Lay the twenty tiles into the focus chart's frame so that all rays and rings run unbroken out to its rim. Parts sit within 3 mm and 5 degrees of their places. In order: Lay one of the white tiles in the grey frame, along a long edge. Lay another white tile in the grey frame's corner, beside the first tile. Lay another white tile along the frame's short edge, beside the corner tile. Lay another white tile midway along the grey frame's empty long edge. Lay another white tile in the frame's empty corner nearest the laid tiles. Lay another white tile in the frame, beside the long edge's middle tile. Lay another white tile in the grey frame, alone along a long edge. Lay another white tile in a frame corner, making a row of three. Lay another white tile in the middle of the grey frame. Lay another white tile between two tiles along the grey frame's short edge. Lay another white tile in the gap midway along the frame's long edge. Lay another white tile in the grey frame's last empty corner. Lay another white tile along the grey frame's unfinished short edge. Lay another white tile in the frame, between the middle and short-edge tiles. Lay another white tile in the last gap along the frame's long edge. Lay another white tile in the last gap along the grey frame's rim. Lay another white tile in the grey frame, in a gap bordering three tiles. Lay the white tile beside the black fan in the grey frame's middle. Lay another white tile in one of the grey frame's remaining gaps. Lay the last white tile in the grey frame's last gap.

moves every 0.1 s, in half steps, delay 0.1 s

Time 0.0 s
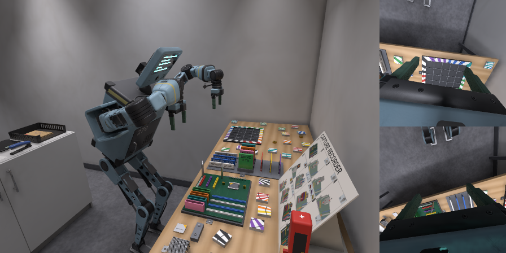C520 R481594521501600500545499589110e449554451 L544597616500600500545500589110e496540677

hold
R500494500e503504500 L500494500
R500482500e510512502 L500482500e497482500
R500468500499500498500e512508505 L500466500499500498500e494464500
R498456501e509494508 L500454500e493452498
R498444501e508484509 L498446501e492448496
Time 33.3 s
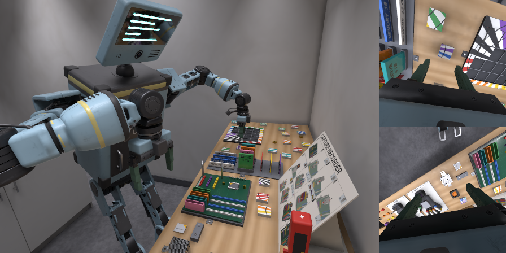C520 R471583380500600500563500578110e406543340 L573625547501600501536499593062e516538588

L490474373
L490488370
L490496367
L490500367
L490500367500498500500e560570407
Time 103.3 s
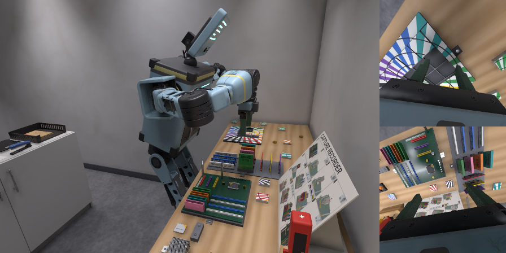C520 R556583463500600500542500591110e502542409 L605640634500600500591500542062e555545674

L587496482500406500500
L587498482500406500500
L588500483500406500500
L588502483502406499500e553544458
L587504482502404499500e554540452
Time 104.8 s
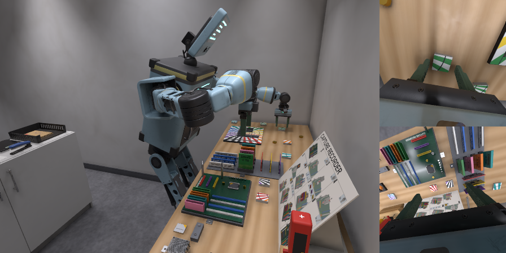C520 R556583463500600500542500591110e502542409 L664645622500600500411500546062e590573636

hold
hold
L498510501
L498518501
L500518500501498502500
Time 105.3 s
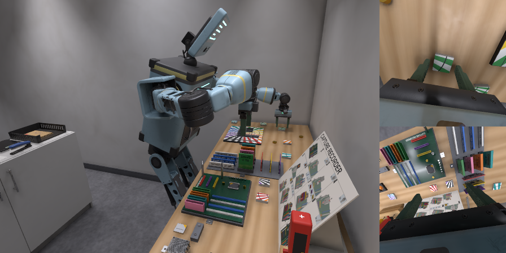C520 R556583463500600500542500591110e502542409 L664647622501600500411500546062e590574635

L500514500
L500510500500500500500
L500506500500502500475
hold
hold
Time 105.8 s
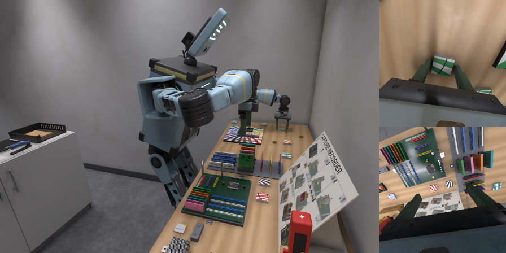C520 R556583463500600500542500591110e502542409 L664649622500600501411500546051e590575634

hold
L500498500
L500490500
L496480501500502500500
L480466504500514500500
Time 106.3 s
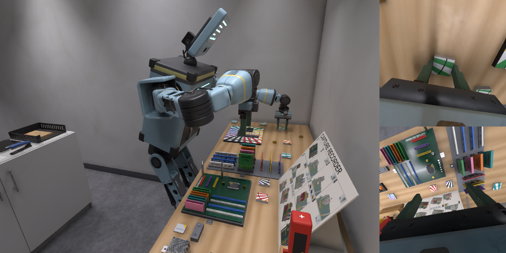C520 R556583463500600500542500591110e502542409 L664647622500600501411500547046e590574635

L460460505500528500500e472472566
L434468509500548500500
L412480511498564501500
L401490513498570501500
L398494513498574501500
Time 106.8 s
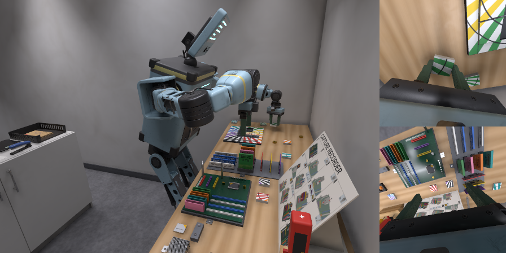C520 R556583463500600500542500591110e502542409 L648640624501600501437500578046e581568652

L397498511500576503500
L397502511500574503500
L397508511498574501500
L399510514498574501500
L415512511500562503500
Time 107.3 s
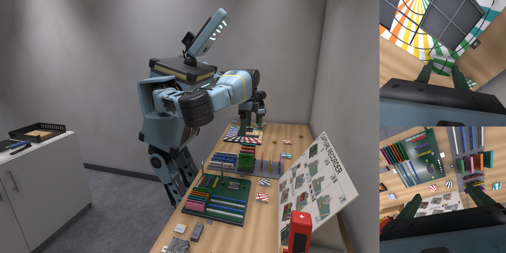C520 R556583463500600500542500591110e502542409 L619640627501600500504499600046e564556669

L436516507500548503500
L459516504500530500500
L479510502500516500500
L491506502
L498502501
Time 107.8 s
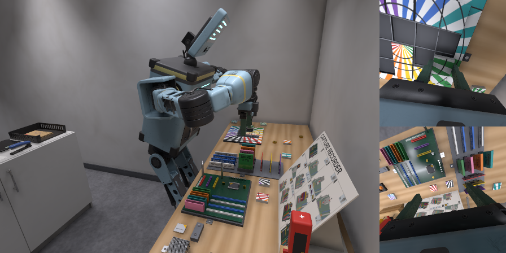C520 R556583463500600500542500591110e502542409 L606643629500600500536500593046e558548673

L500500500500500500500
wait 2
L500508500
L500516500
L500520500
L501516502
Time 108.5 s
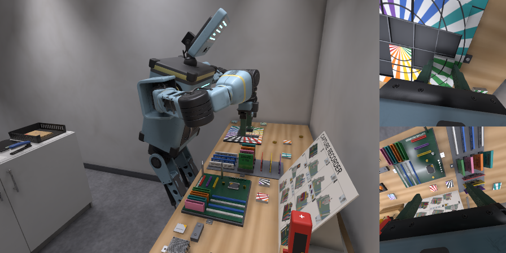C520 R556583463500600500542500591110e502542409 L606646629500600500536500593046e558549673

L500510500
L500506500500500500510
L500504500500500500508
hold
hold
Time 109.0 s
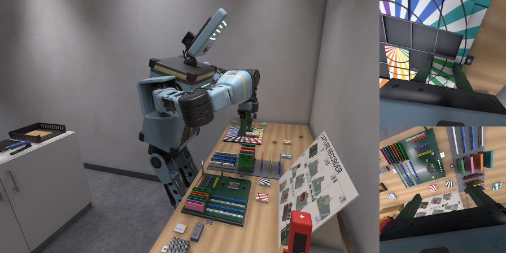C520 R556583463500600500542500591110e502542409 L606648629500600500536500593054e559550672

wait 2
L501488502
L505478503500494500508
L520474514500472500500
L539476527500448500500
L556482542500424500500
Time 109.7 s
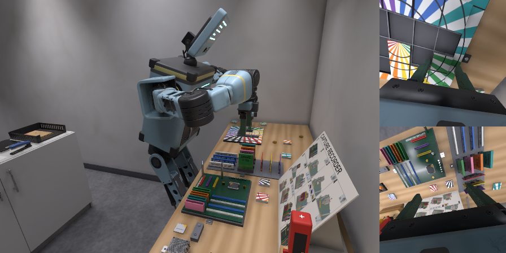C520 R556583463500600500542500591110e502542409 L608644631500600500528500596062e558549673

L567490548500408500500
L571496550500402500500
L571500553500402500500
L571502553502402499500
L569506551502404499500
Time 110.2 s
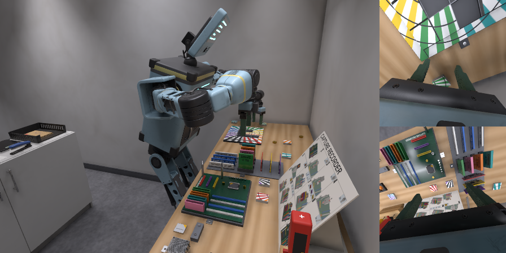C520 R556583463500600500542500591110e502542409 L626642644499600500446500584062e562553671

L559510542502418499500e528526477
L544512531502438499500
L530510520500462497500
L513512512500480500500
L505506506500492500500
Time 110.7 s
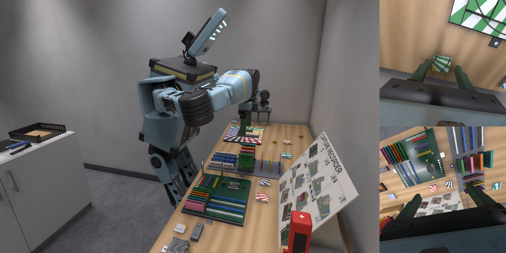C520 R556583463500600500542500591110e502542409 L640644654500600500405500531062e569561665

hold
hold
L500506500502500499500
L499514498
L499518498
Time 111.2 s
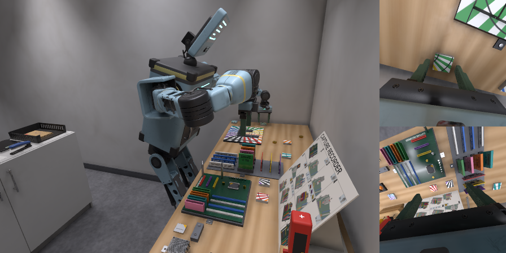C520 R556583463500600500542500591110e502542409 L641646655501600501404500527062e570562664

L500514500
L500508500
L500504500500500500475
hold
hold
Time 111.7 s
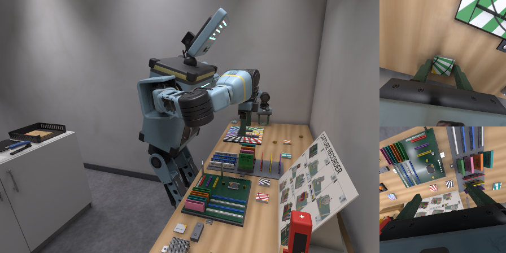C520 R556583463500600500542500591110e502542409 L640649655500600501404500528046e570563664

hold
hold
L500490500
L497480497500502500500
L487468488500516500500
L472462474500536500500
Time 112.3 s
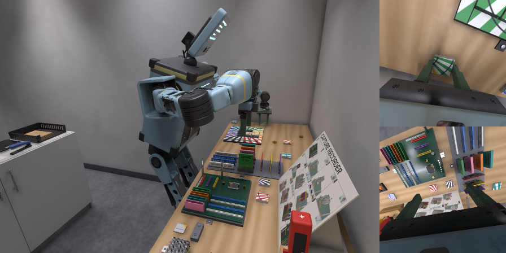C520 R556583463500600500542500591110e502542409 L640646654500600501405500530046e569560665

L453468456500558500500
L438482442500574500500
L432492437500582503500
L430496436500584503500
L432500435498584501500
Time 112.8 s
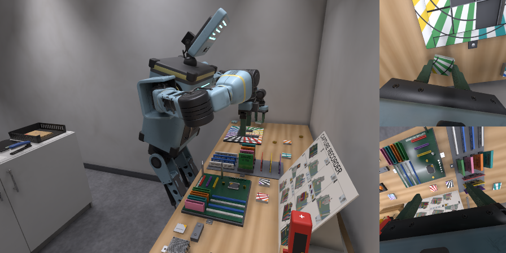C520 R556583463500600500542500591110e502542409 L627640642501600501435500576046e563553670

L433504436498582501500
L433506436500582500500
L434510438500580500500
L445512450501568502500
L458514462501552502500
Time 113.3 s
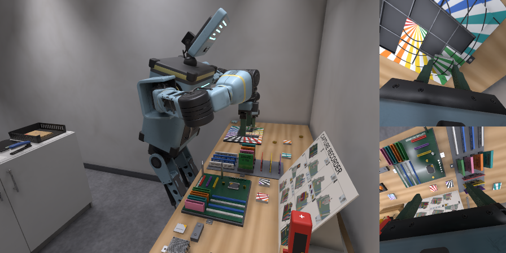C520 R556583463500600500542500591110e502542409 L608641624501600500509500600046e560550672

L474514475498532501500
L487510485498516501500
hold
L499502498
hold
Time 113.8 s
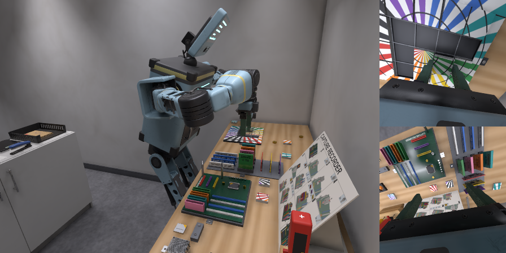C520 R556583463500600500542500591110e502542409 L601644617500600500537500593046e561552671

hold
hold
L501506502
L501510502
L498512501
L500510500499502498500
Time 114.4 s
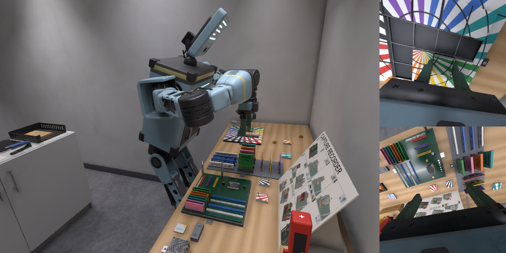C520 R556583463500600500542500591110e502542409 L602645618500600500536500593046e561553671

L500506500
L500504500500500500510
L500502500500500500508
hold
hold
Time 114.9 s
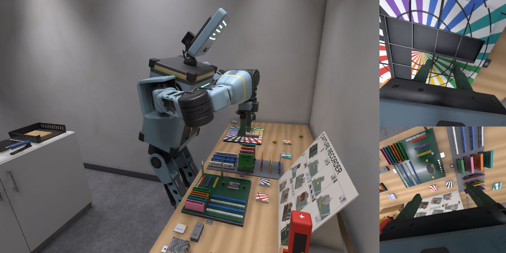C520 R556583463500600500542500591110e502542409 L601647617500600500537500593054e561553671

hold
hold
L502490499
L506482492500500500508
L524476472
L542476451
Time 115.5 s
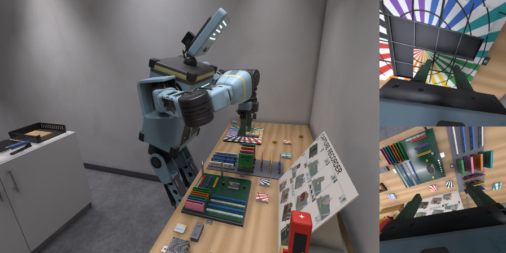C520 R556583463500600500542500591110e502542409 L604643615501600500537500593062e562554670

L561482430e553550458
L574486417
L581488410
L579494410502498499500
L580500409
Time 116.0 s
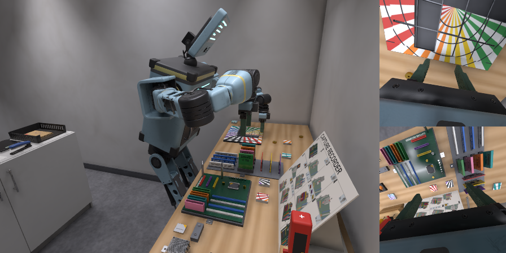C520 R556583463500600500542500591110e502542409 L622640595500600500537500593062e575567658

L580504409500500500500
L579508410500500500500
L577512414e549518393
L564516427
L549518446
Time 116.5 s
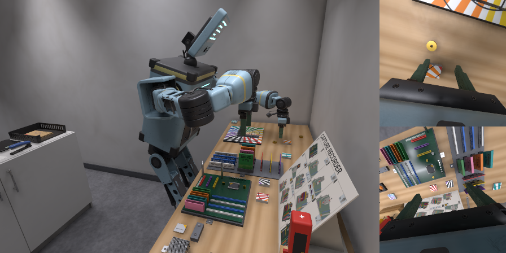C520 R556583463500600500542500591110e502542409 L643642571500600500536500593062e591577630

L530518470
L515514487
L507508496
L502504499
hold
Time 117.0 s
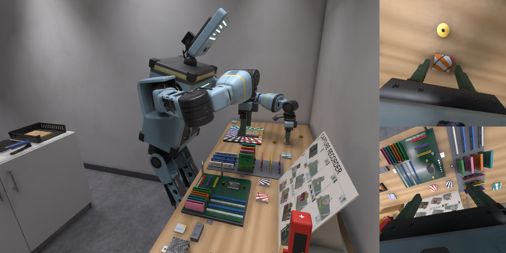C520 R556583463500600500542500591110e502542409 L649645564500600500536500593062e595579618

hold
hold
L501508502
L500516500
L498518501
L500514500
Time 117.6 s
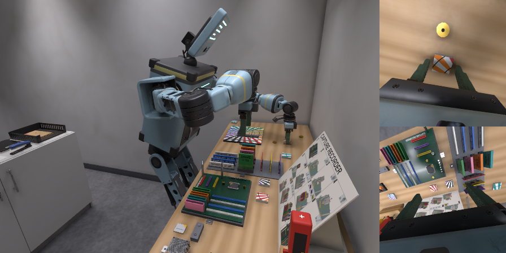C520 R556583463500600500542500591110e502542409 L649648564500600500536500593062e595580618

L500510500
L500506500500500500475
L500502500
hold
hold
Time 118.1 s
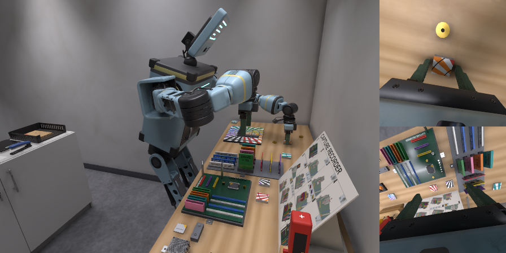C520 R556583463500600500542500591110e502542409 L649649565500600500536500593059e594581617

hold
hold
L500498500
L500490500
L498478501500498500500
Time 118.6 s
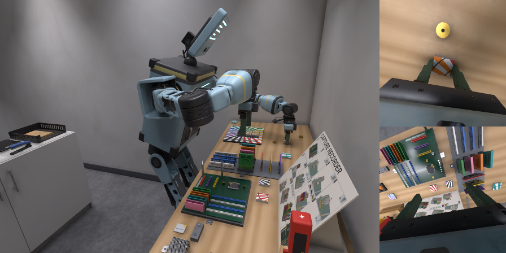C520 R556583463500600500542500591110e502542409 L649649565500600500536500593046e594581617

L490462506500490500500
L476452512500476500500
L452466527498452501500
L430490541498430501500
L421500546500420500500e466498578
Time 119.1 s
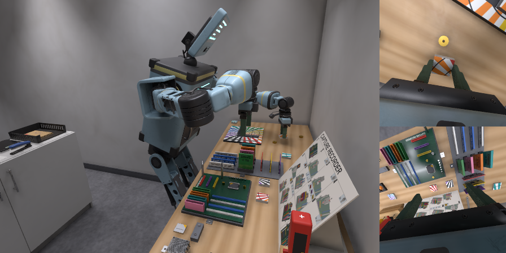C520 R556583463500600500542500591110e502542409 L639640570501600500502500600046e591579630

L420500544501418502500e465492574
L418502543500418503500
L420504544498418501500
L420506544500418500500
L423508542500422500500
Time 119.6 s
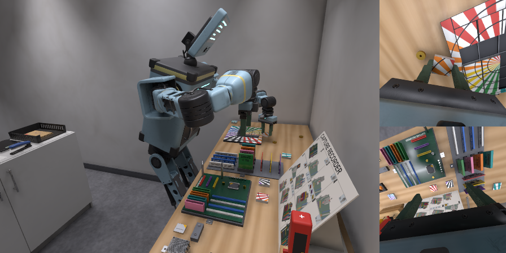C520 R556583463500600500542500591110e502542409 L616641582501600500431500572046e580576649

L436512536498434501500
L451514528498448501500
L470512517501466502500
L485508507501482502500
L494506502
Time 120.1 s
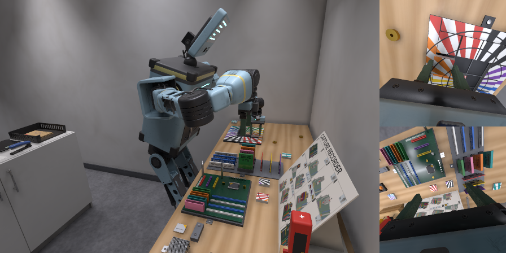C520 R556583463500600500542500591110e502542409 L605643589500600500408500538046e574574657

L498502501
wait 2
L500500500
hold
L500502500
L500508500
L500516500499500498500
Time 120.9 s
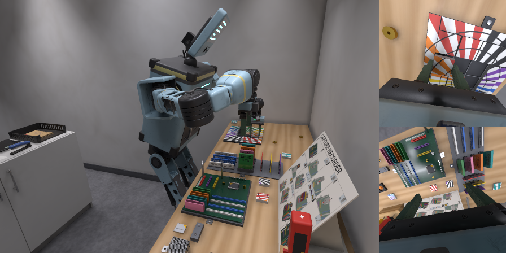C520 R556583463500600500542500591110e502542409 L604645589500600501407500537046e573574657

L502518499
L500516500
L500510500
L500504500498500501510
L500502500498500501508
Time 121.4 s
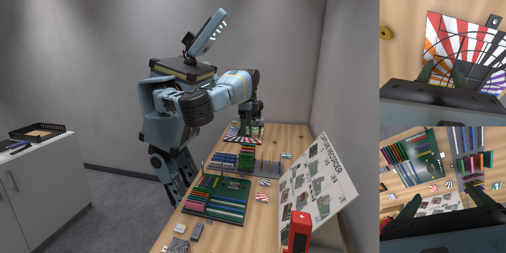C520 R556583463500600500542500591110e502542409 L604648589500600500407500537050e573575657

hold
hold
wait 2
L500490497
L502478493500500500508
L511470470e519502479
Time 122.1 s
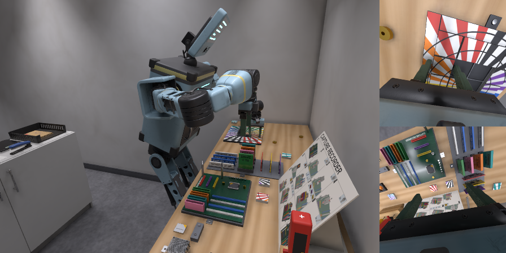C520 R556583463500600500542500591110e502542409 L604647589500600499407500537054e573575657

L521470441502502499500e535518455
L532476410502506499500
L539484391501506502500
L541486381500506500500
L540492380500506500500
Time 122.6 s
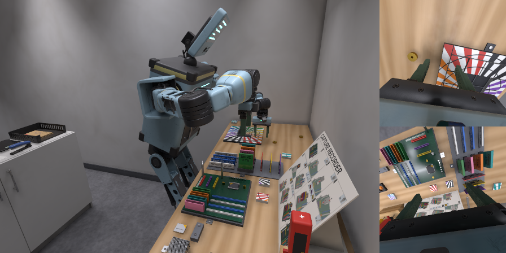C520 R556583463500600500542500591110e502542409 L611641570500600500408500540062e583582642

L541498381500506500500
L541504381499506498500
L541510381500506497500e525500377
L540512386500506497500e519492377
L534516404499506498500
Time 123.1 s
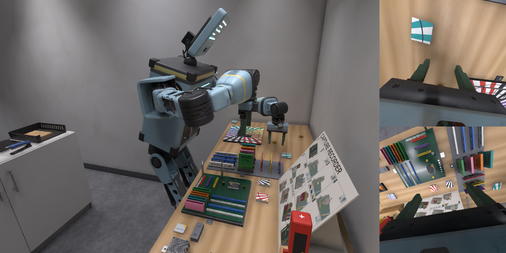C520 R556583463500600500542500591110e502542409 L623641534500600501411500545062e594586601

L526520428
L516516457499502498500
L509514479
L503510495
L502504499500500500500
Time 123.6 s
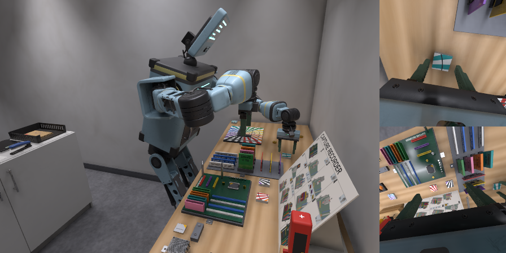C520 R556583463500600500542500591110e502542409 L628645520500600500412500548062e593586588

hold
hold
hold
L500508500
L500516500
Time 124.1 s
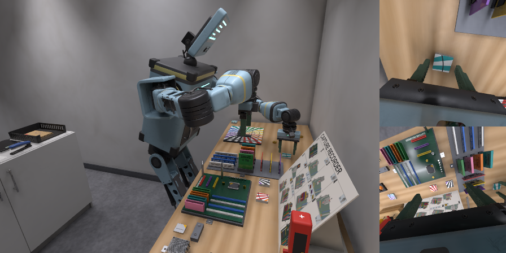C520 R556583463500600500542500591110e502542409 L629645519500600500412500548062e593586587

L500518500
L500516500
L500510500
L500504500500500500475
hold
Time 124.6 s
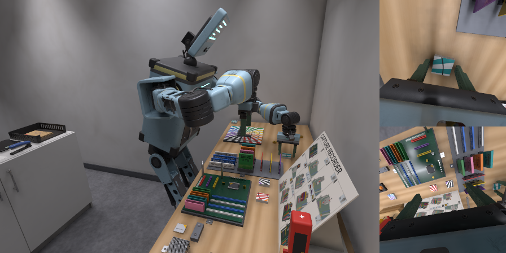C520 R556583463500600500542500591110e502542409 L629649519500600500412500548059e592587587

hold
hold
hold
L500490500
L498478504500502500500
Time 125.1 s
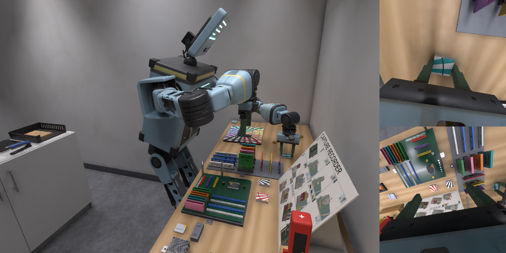C520 R556583463500600500542500591110e502542409 L628649519500600500412500548046e592587587

L493464526500510500500
L485458554500520500500
L475468589500530500500e508490603
L466480615501540502500
L461488627501546502500
